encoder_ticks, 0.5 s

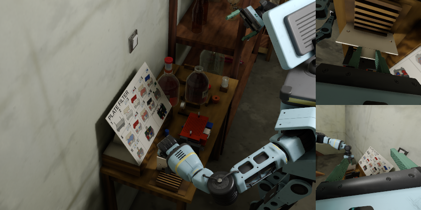R joints 58 59 -13 130 -79 47 -26, 393 -169 578, 47 88 -7, 81 -40 43, 110. L joints 68 57 -73 89 93 -68 -60, 472 302 125, 3 -38 -92, 100 7 0, 35. Torso joints 511. Base. Camera 67 1290 1544, 31 -64 -71, -90 -44 0
2713,2714,1896,3527,1150,2586,1752,110,2826,2692,1219,3062,3109,1271,1368,35,511,0,0,2048

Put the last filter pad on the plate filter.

2716,2715,1897,3528,1150,2587,1754,110,2894,2720,1222,3110,3139,1216,1406,30,510,0,0,2048
